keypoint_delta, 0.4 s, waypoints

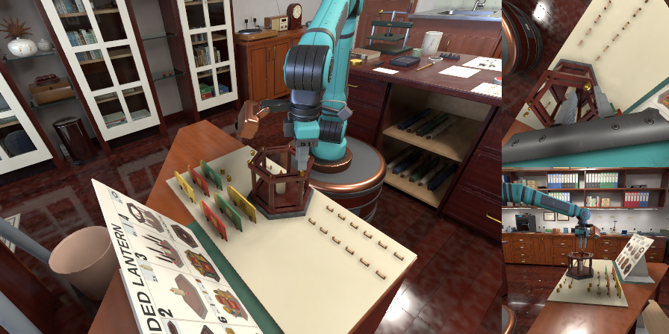R 106 361 519, 0 100 1, -1 1 -100, 32. Base. Camera 546, -3 58 81, 100 5 0

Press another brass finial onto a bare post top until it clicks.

R384493584500501499500501499
